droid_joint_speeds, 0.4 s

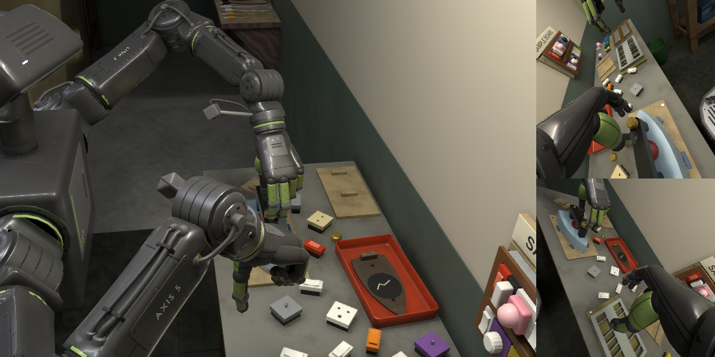R joints 129 78 -95 120 108 -78 11, 378 -276 212, 0 0 -100, 82 57 0, 68, tips 15 5 125, 24 88 126, 6 88 126, -10 40 66, -21 39 59. L joints 122 32 -113 102 130 -46 -25, 437 17 138, 1 1 -100, -17 98 1, 37, tips 15 -21 124, 23 -72 125, 6 -72 125, -10 -41 65, -22 -39 59. Torso joints 270. Base. Camera 271 -856 782, 15 82 -55, 99 -16 3

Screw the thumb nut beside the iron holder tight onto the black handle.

[0.00, 0.00, 0.00, 0.00, 0.00, -0.01, 0.00, 0.29, 0.000, 0.000, 0.000, 0.000, 0.000, 0.000, 0.000, 0.000, 0.000, 0.000, 0.000, 0.000, 0.000, 0.000, 0.000, 1.08, -0.67, -1.08, 0.50, -0.54, 0.94, 2.42, 0.62, 0.000, 0.000, 0.000, 0.000, 0.000, 0.000, 0.000, 0.000, 0.000, 0.000, 0.000, 0.000, 0.000, 0.000, 0.000, -0.002, 0.000, 0.000, 0.000]
